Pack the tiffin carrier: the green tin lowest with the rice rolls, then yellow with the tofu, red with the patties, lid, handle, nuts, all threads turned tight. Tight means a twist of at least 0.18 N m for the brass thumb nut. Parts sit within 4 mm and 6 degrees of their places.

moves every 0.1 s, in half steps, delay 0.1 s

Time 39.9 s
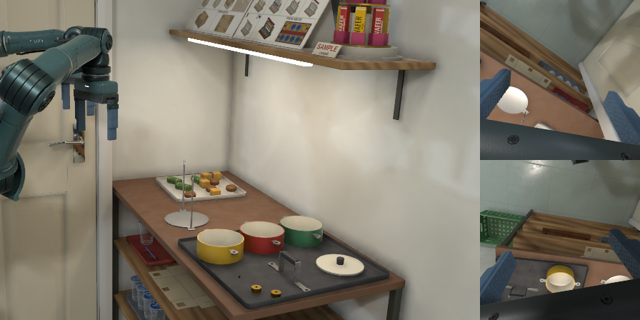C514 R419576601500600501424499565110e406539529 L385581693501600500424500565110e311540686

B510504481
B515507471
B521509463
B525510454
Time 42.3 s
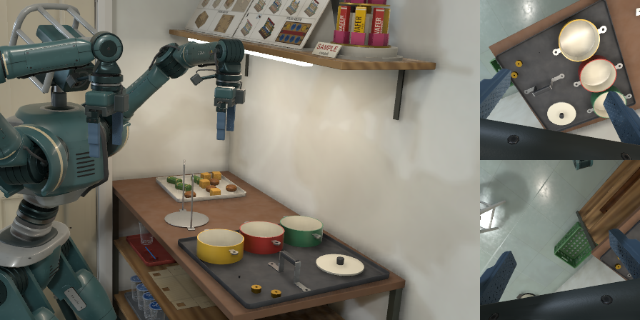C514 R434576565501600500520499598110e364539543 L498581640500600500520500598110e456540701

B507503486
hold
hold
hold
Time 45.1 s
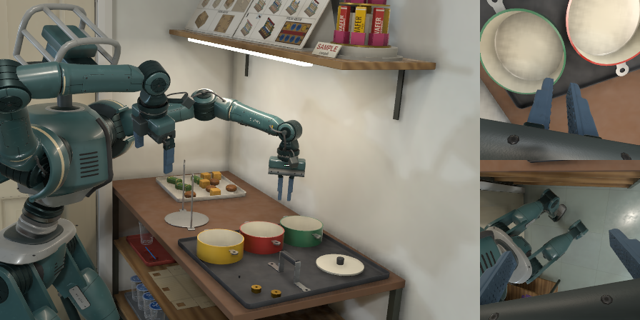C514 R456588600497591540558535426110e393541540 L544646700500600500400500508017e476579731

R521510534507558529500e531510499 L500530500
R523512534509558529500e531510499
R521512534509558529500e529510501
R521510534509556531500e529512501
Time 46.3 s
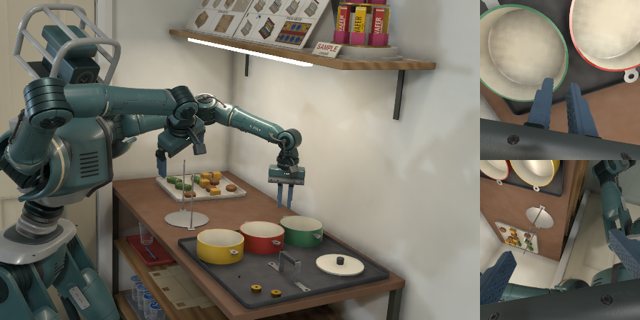C514 R470595622494578562426538445110e413548542 L544649700500600500400500509017e477581731

R523510534508550543500e528508513
R523512534508548543500e524502518
R519516531507544541500e526512511
R516522527506538534500e529526499
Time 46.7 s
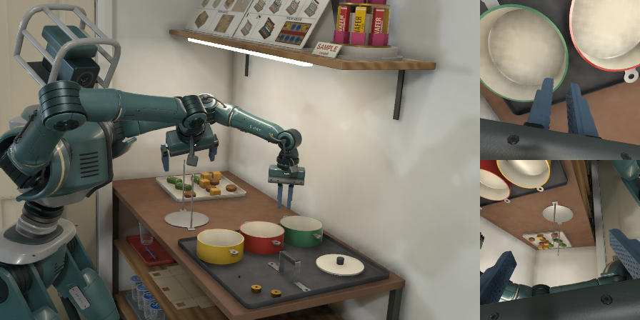C514 R474598629494572569403513477110e419550545 L544649700500600500400500509017e477581731

R512532517504526526500e526530494
R508538510503516515500e520526495
R502526507502508507500
hold
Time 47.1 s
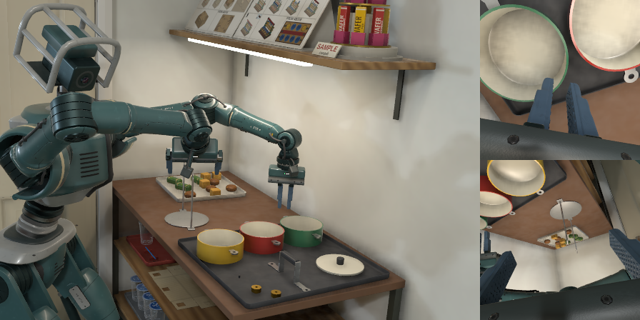C514 R477604632494570572400500491110e423555544 L544649700500600500400500509017e477581731

hold
hold
L495524497
L491546496
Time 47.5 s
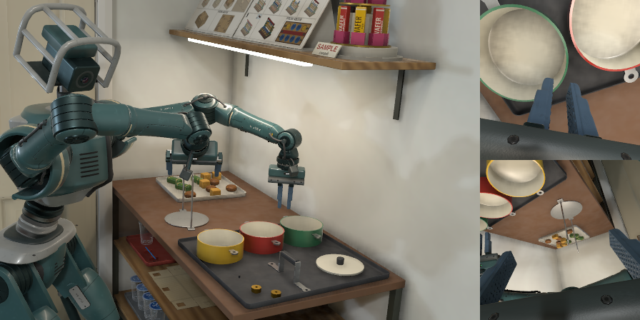C514 R476604632494569572400500491110e423556543 L543651699500600500400500509017e477581731

L491558496
L493556496
L494552499
L498542500
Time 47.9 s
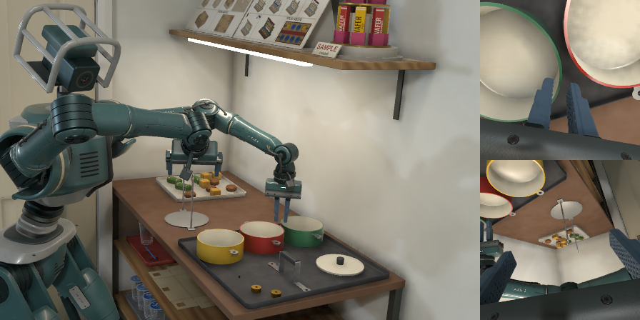C514 R476604632494569572400500491110e423556543 L542663698500600500400500509018e478586731

L500524502
L500510502
hold
L498500501500498500492
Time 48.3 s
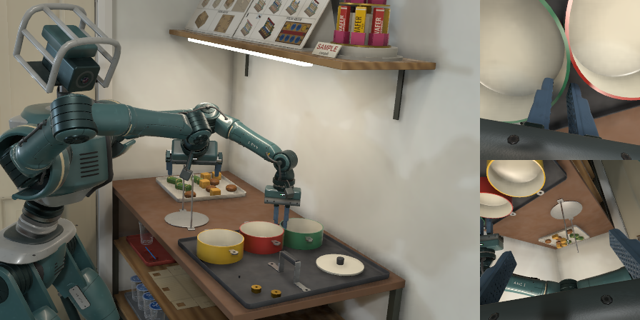C514 R476604632494569572400500491110e423556543 L542666698500600500400500509018e478588731

hold
L498500501501500502494
L500500502501500502496
hold
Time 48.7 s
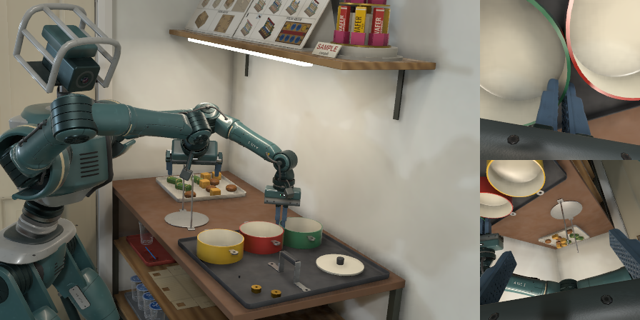C514 R476604632494569572400500491110e423556543 L542666698500600500400500509003e478588730

L497500503500500500497
hold
hold
hold
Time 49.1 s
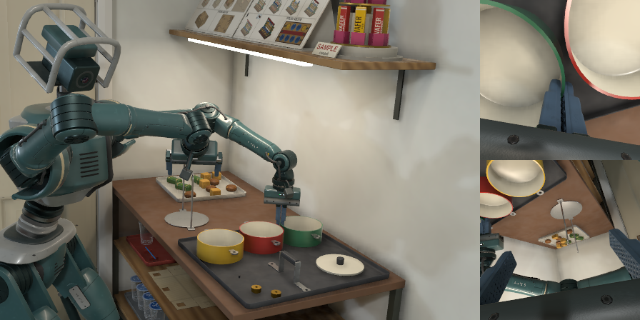C514 R476604632494569572400500491110e423556543 L542666699500600500400500509002e478588731

hold
L500470500
L500438500500498500500
L498410500500492500500
L489406503500484500500
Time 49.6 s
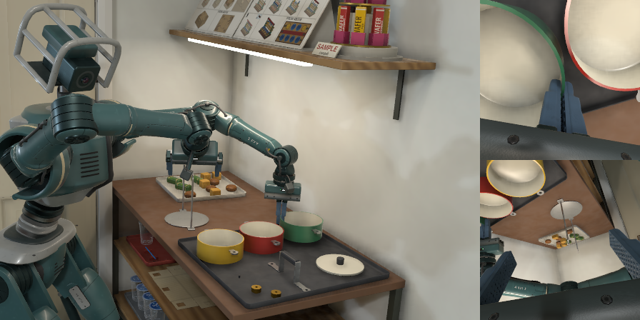C514 R476604632494569572400500491110e423556543 L541658699500600500400500508002e477583732

L475422510500466500500e476450529
L463446516500450500500e470456538
L456466518500442500500e470476546
L455476518500440500500e469490550
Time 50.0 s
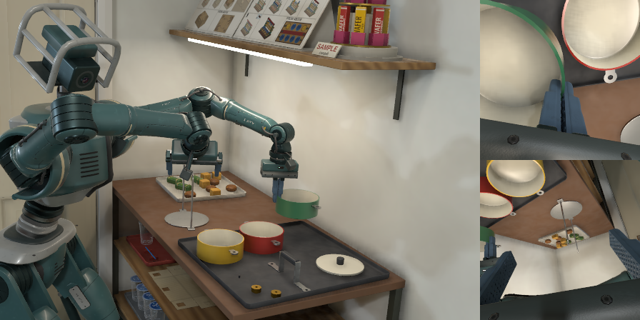C514 R476604632494569572400500491110e423556543 L535643701500600500402500479002e471575740

L454480520500436500500
L454482520500436500500
L454482520500436500500e469498544
L454482520500438500500e469506544
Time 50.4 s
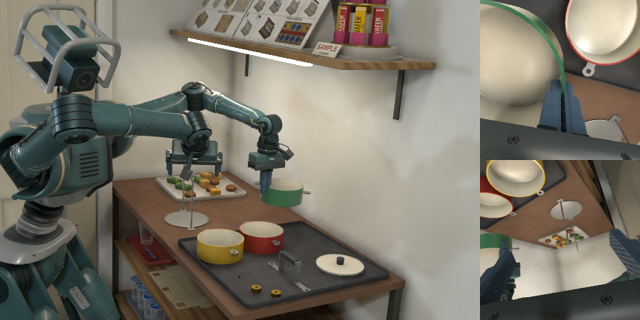C514 R476604632494569572400500491110e423556543 L525639705500600500422500437002e464573750

L454482520502438500500
L455482518502436500500
L455482518500436500500
L454482520500436500500
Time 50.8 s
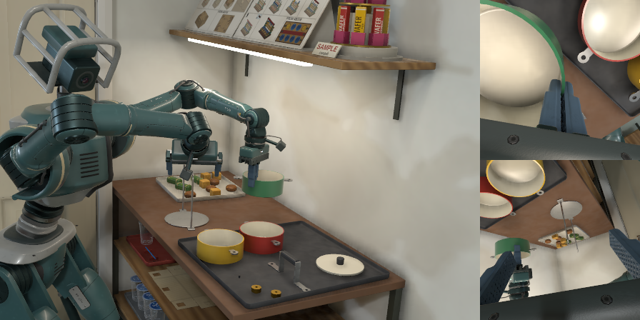C514 R476604632494569572400500491110e423556543 L516635710500600500460500408002e457573759

L452482519500438500500
L452482519502438500500e467514533
L454482520502438500500
L456482520502436500500
